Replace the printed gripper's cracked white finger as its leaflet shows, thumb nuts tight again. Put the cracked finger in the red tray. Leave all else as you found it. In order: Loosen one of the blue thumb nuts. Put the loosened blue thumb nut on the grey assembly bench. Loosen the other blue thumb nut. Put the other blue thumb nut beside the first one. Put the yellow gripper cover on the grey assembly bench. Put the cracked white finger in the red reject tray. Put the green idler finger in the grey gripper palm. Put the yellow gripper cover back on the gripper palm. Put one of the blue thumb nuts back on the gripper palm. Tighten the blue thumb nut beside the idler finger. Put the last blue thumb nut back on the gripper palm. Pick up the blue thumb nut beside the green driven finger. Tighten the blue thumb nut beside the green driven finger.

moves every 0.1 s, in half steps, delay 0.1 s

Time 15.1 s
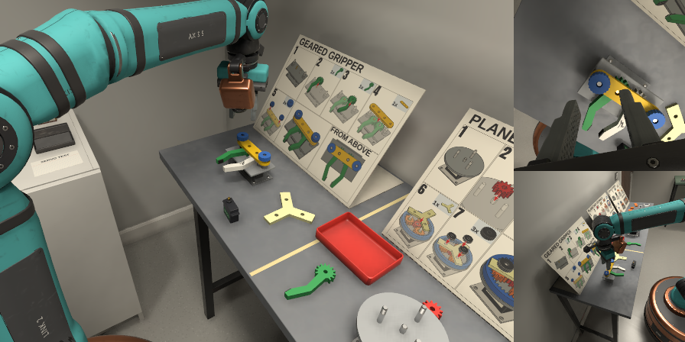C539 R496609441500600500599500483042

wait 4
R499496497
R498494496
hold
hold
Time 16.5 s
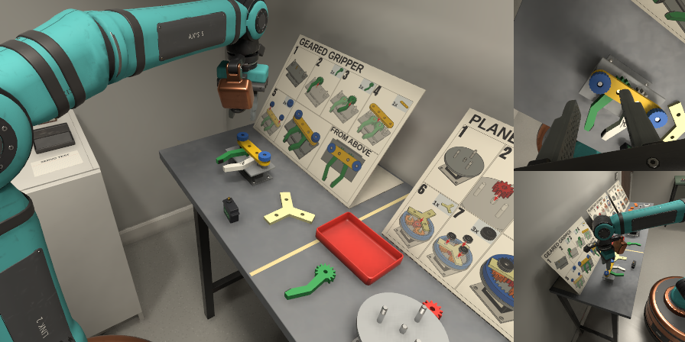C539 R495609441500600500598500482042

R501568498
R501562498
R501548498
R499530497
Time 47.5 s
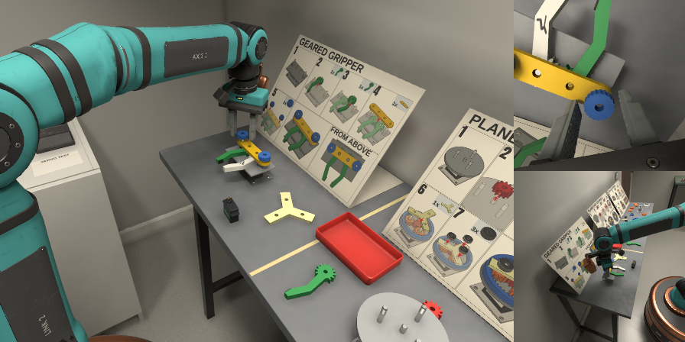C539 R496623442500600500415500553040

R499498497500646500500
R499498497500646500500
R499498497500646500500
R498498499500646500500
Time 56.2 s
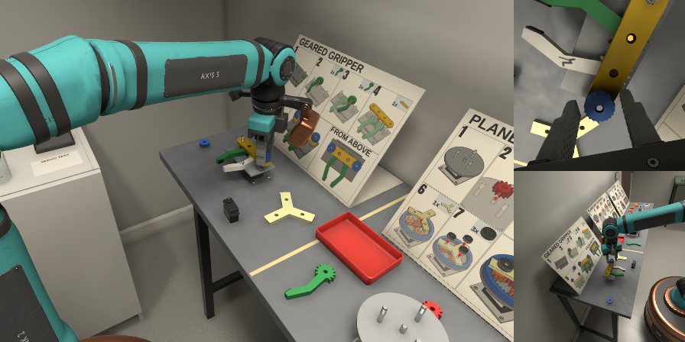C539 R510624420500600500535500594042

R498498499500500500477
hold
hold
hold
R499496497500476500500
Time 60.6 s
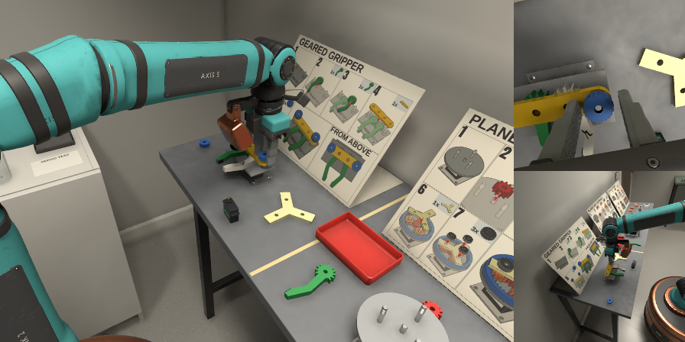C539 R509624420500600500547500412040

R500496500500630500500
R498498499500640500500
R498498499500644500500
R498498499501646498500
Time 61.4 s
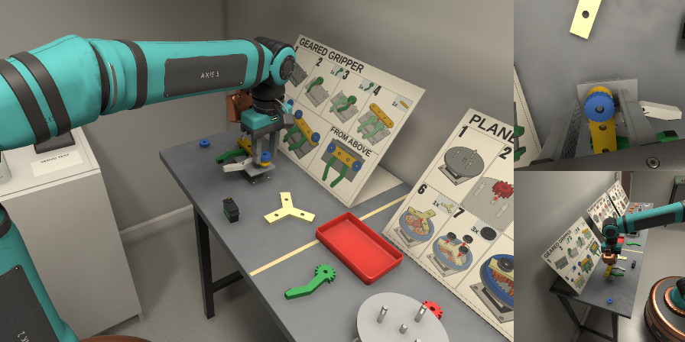C539 R510624420500600500412500453040

R498498499501646498500
R498496499501646498500
R498496499501646498500
R498498499500646500500
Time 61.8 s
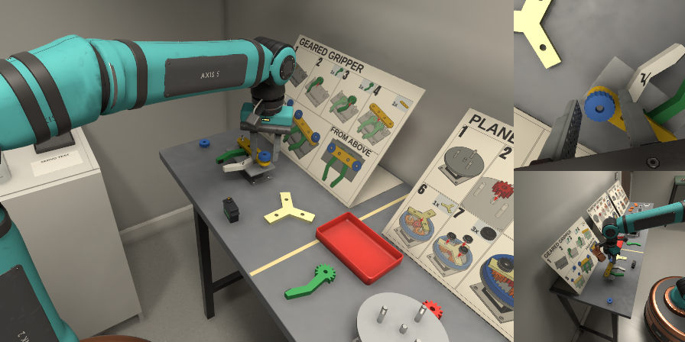C539 R510624420500600500406500533040

R498498499500646500500
R499498497500646500500
R499498497500646500500
R499498497500648500500
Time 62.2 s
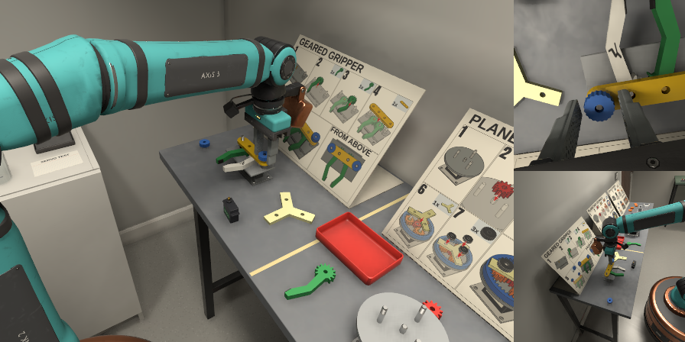C539 R510624420500600500460500592040

R498498499500648500500
R498498499498646499500
R498498499498646499500
R498498499498646499500
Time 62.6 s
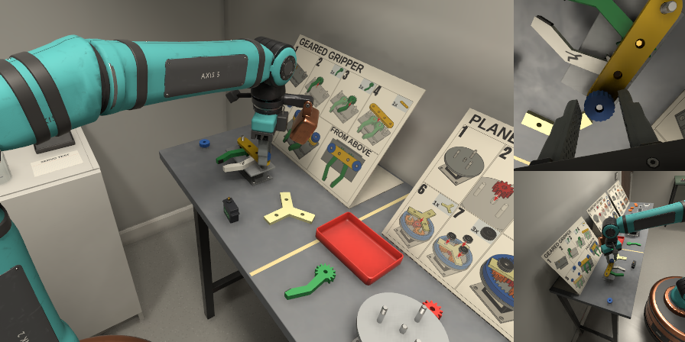C539 R510624420500600500531500595040

R498498499500646500500
R498498499500646500500
R498496499500646500500
R498498499500646500500
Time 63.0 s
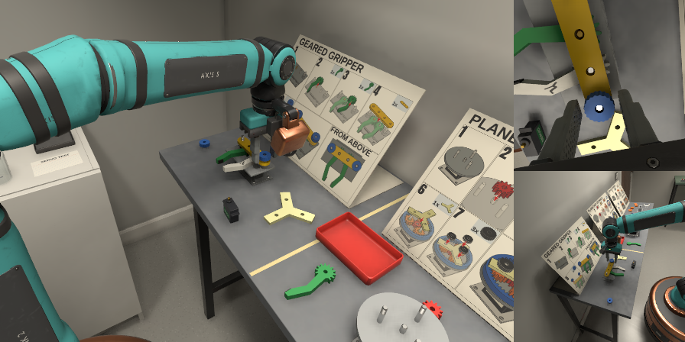C539 R509624420500600500591500542040

R498498499500646500500
R499498497500626500500
R501498498500582500500
R501498498500540500500
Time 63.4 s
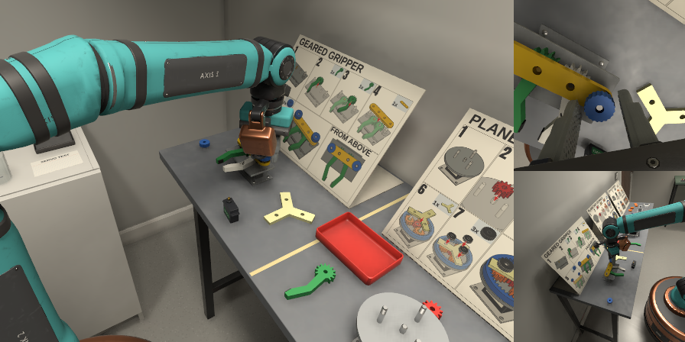C539 R509624420500600500593500462040

hold
R498498499
hold
R498496499500500500484
hold
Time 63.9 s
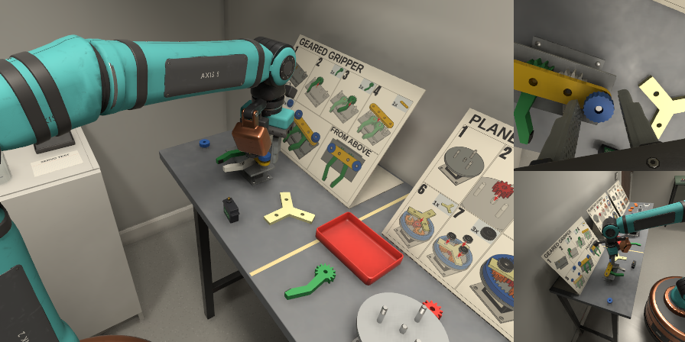C539 R510624420500600500590500457040

hold
hold
R499498497500494500500
R499498497500458500493
R499498497500414500504
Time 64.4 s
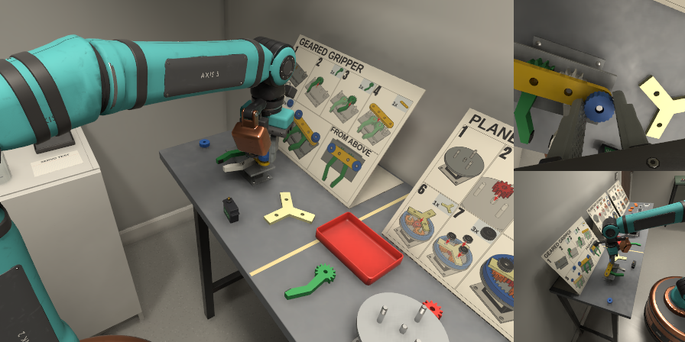C539 R510624420500600500591500458029

R499496497500378500500
R499496497500360500500
R499496497500356500500
R499496497500354500500
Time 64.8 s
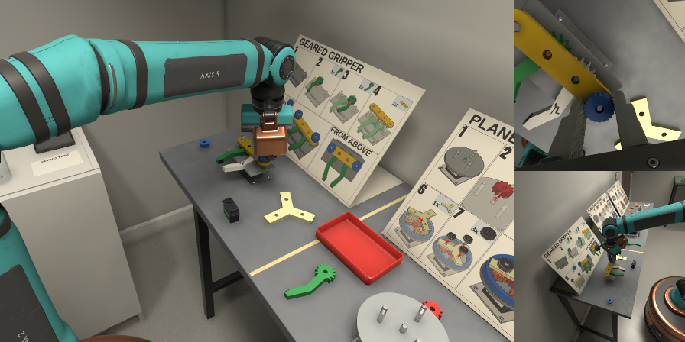C539 R509624420500600500597500522029

R499496497500354500500
R499496497500354500500
R499496497500354500500
R499496497500354500500
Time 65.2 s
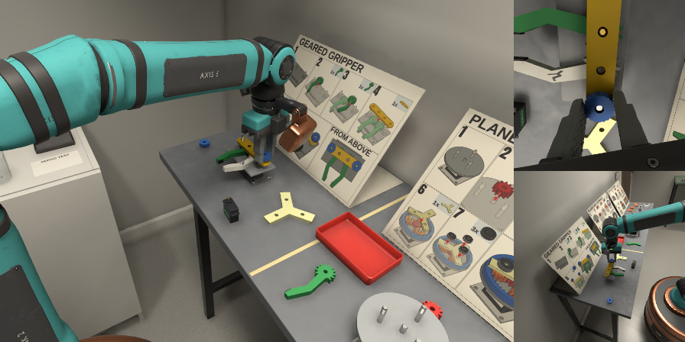C539 R509624420500600500559500581029

R499496497500354500500
R499496497500354500500
R499496497500354500500
R499496497500354500500
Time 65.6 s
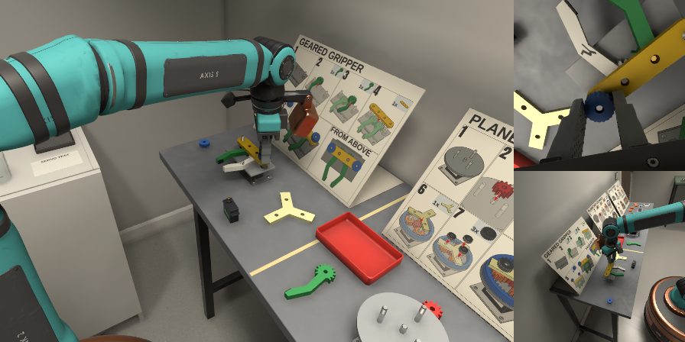C539 R509624420500600500471500596029

R499496497500354500500
R499496497500354500500
R499496497500352500500
R498496499500352500500
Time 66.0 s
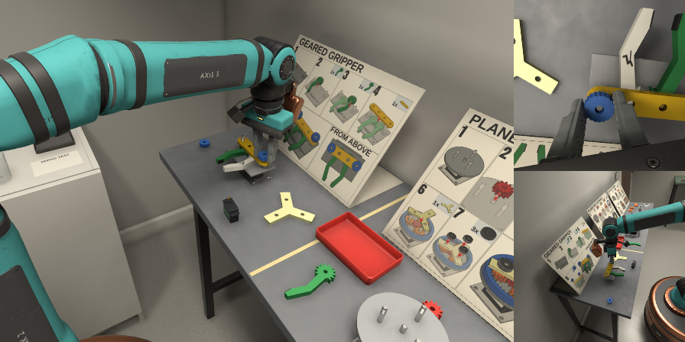C539 R509624420500600500410500544029

R498496499500354500500
R498496499500354500500
R498496499500354500500
R498496499500354500500
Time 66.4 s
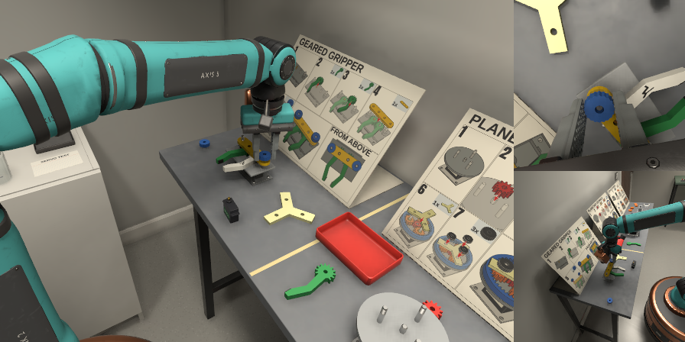C539 R509624420500600500404500473029

R498496499500354500500
R498496499500354500500
R498496499500354500500
R498496499500354500500
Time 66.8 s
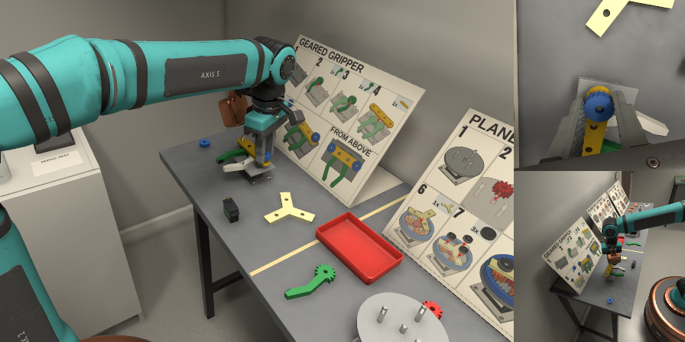C539 R510624420500600500454500411029

R498496499500354500500
R498496499500358500500
R498496499500394500500
R498496499500438500500
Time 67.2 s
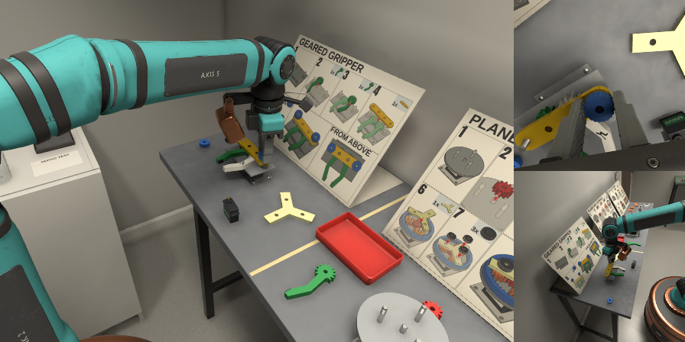C539 R510623420500600500533500406029

hold
hold
hold
hold
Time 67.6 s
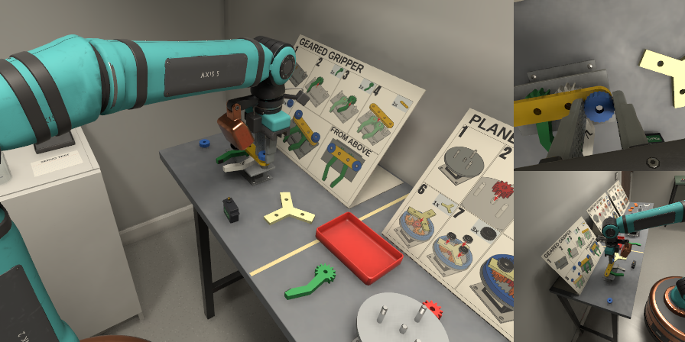C539 R510623420500600500557500418029

R499496497500500500511
hold
hold
hold
R498500499500522500500
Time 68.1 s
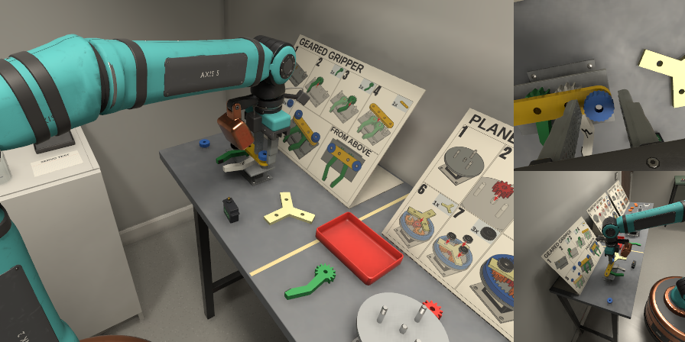C539 R510623420500600500557500418040

R498498499500564500500
R498498499500606500500
R498498499500632500500
R498498499500642500500
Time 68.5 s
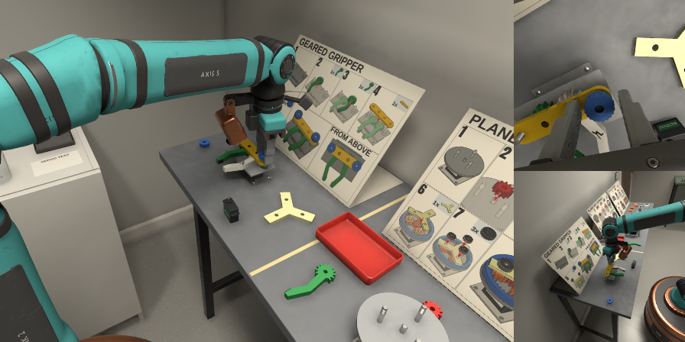C539 R510623420500600500524500403040

R498498499501646498500
R499498497501646498500
R499498497501648498500
R499498497500646500500
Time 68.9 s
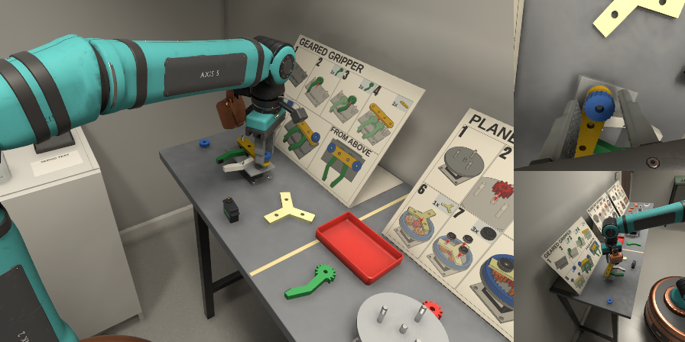C539 R509623420500600500446500416040

R498498499500646500500
R498498499500646500500
R498498499501646498500
R498498499501646498500
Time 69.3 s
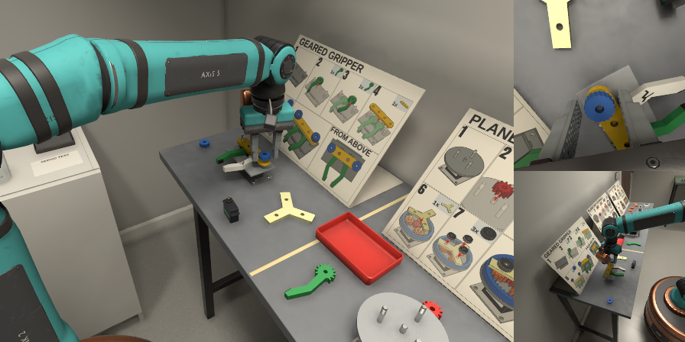C539 R510623420500600499400500493040

R498496499501646498500
R498496499501646498500
R499496497500646500500
R499498497500646500500
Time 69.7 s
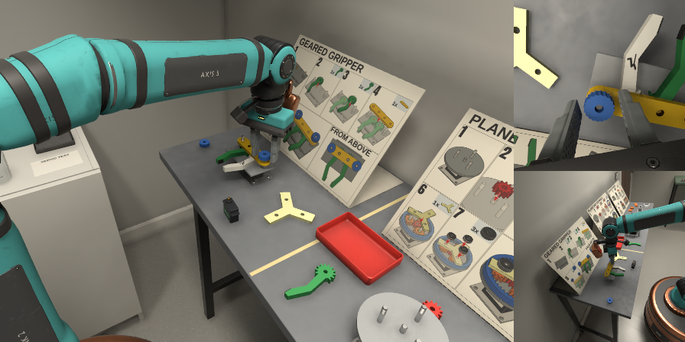C539 R509623420500600500420500560040

R499498497500646500500
R498498499500646500500
R498498499500646500500
R498498499500646500500
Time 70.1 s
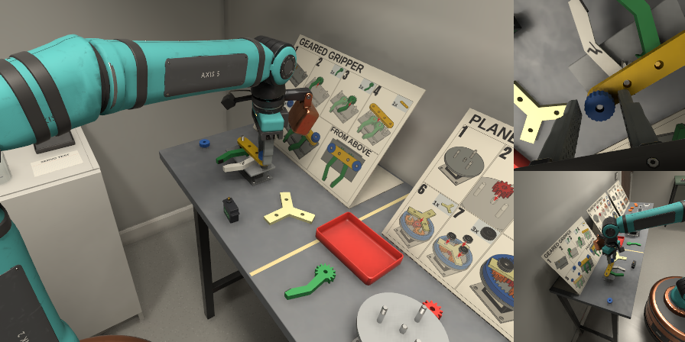C539 R509623420500600500490500599040

R498498499498646499500
R498498499498646499500
R498498499498646499500
R500498500500646500500
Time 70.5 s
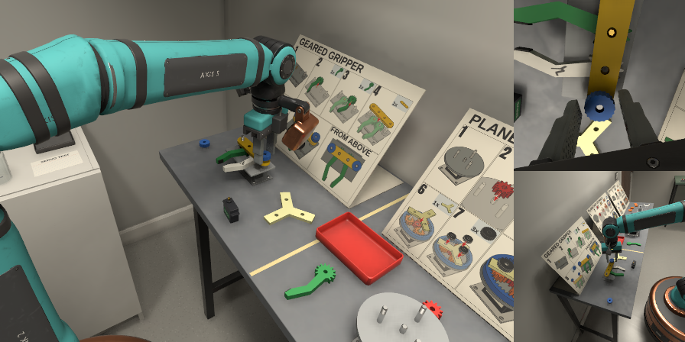C539 R509623420500600500573500568040

R501498498500646500500
R499498497500646500500
R499498497500646500500
R498498499500626500500
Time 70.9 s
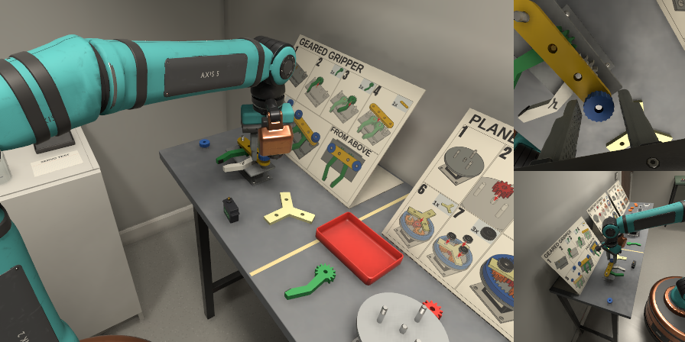C539 R510623420500600500600500503040

R498498499500584500500
hold
hold
hold
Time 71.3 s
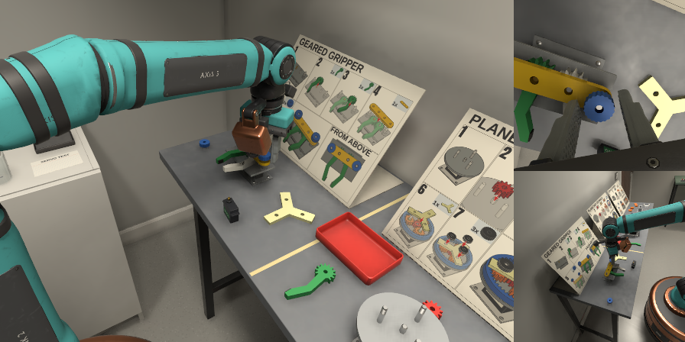C539 R509623420500600500590500457040

hold
R498496499500500500484
hold
hold
hold
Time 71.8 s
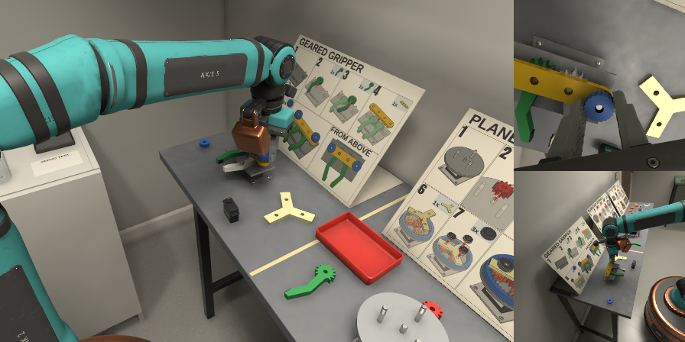C539 R509623420500600500590500457029

R498498499500494500500
R498498499500458500493
R498498499500414500504
R498498499500378500500
R498498499500360500500
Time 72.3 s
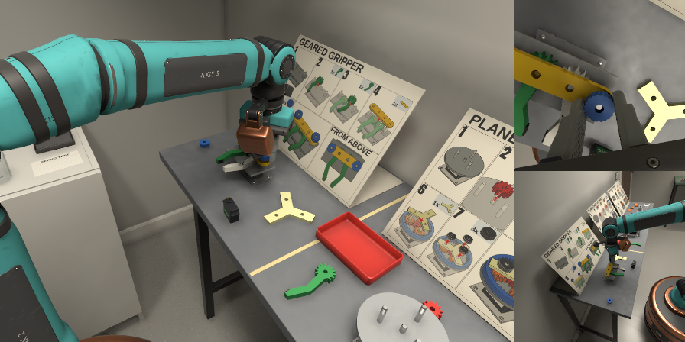C539 R509623420500600500597500474029

R498498499500356500500
R498498499500354500500
R498498499500354500500
R498498499500354500500
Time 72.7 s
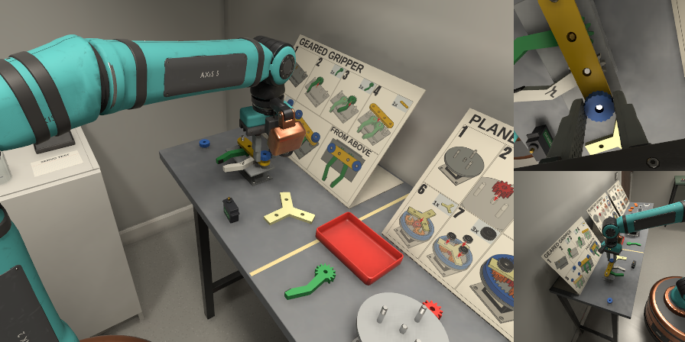C539 R509623420500600500586500551029

R498498499500354500500
R498498499500354500500
R498498499500354500500
R498498499500354500500
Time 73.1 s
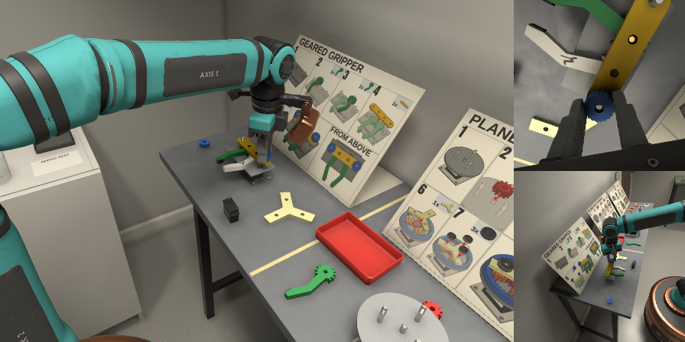C539 R510623420500600500511500599029

R498496499500354500500
R498496499500354500500
R498496499500354500500
R498496499500352500500
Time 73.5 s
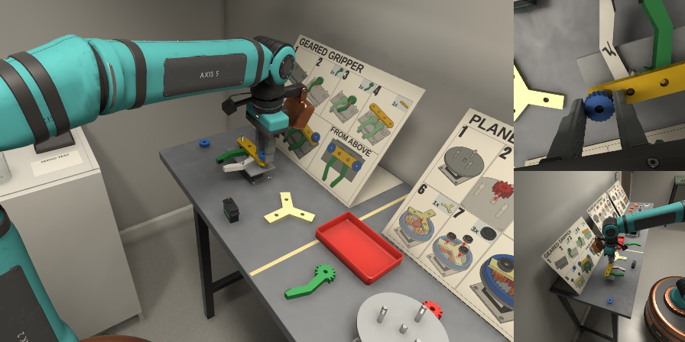C539 R510623420500600500435500576029

R499496497500352500500
R499496497500354500500
R499496497500354500500
R499496497498354499500
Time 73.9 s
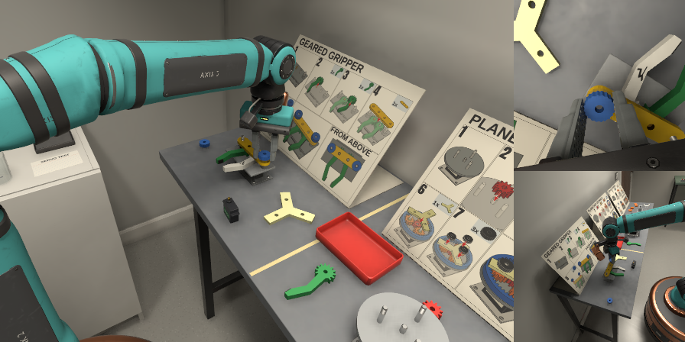C539 R509623420500600500401500514029

R498496499498354499500
R498496499500354500500
R498496499500354500500
R499496497500354500500
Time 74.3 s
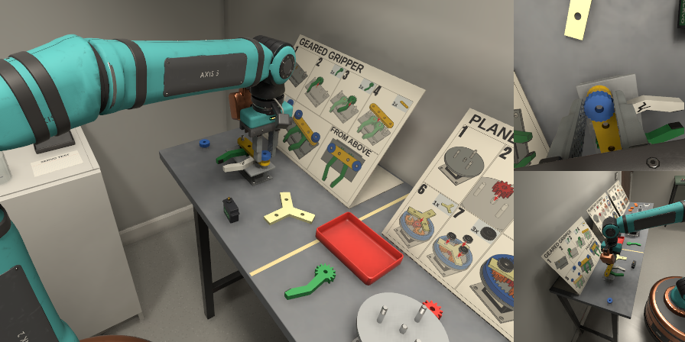C539 R509623420500600500429500429029

R499496497500354500500
R499496497500354500500
R499496497500354500500
R498496499500358500500
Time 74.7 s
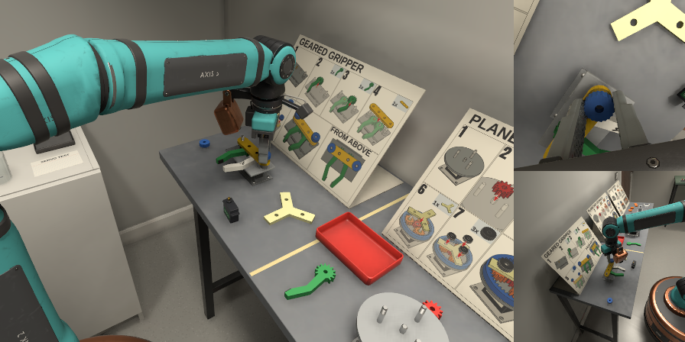C539 R509623420500600500493500400029

R498496499500394500500
R498496499500438500500
hold
hold
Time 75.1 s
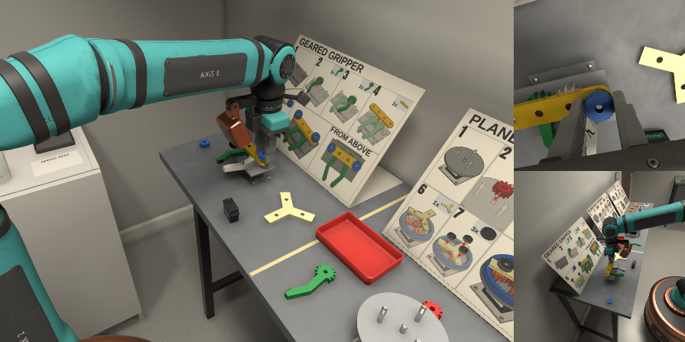C539 R509623420500600500555500416029

hold
hold
R501498498500500500511
hold
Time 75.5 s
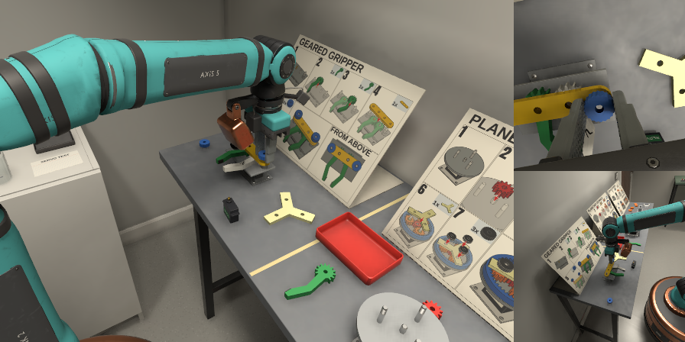C539 R509623420500600500557500418029

hold
R498498499
R498498499500522500500
R498498499500564500500
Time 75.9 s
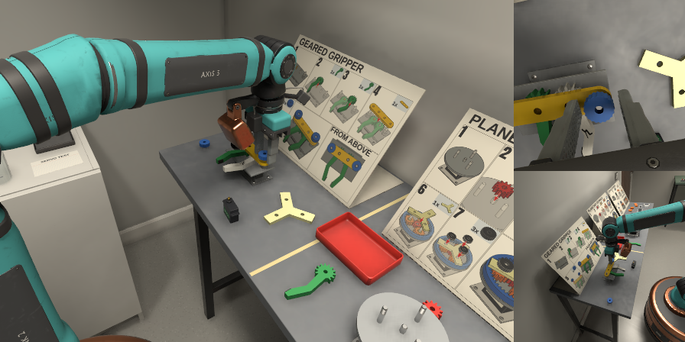C539 R510623420500600500557500418040

R498498499500606500500
R498498499500632500500
R498496499500642500500
R499496497500646500500
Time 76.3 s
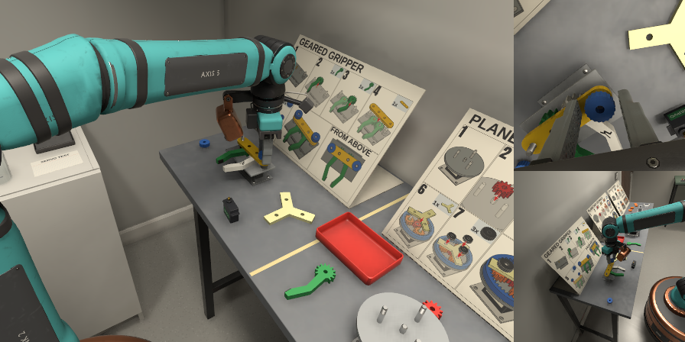C539 R510623420500600500495500400040

R499498497500646500500
R499498497501648498500
R498498499501646498500
R498498499501646498500
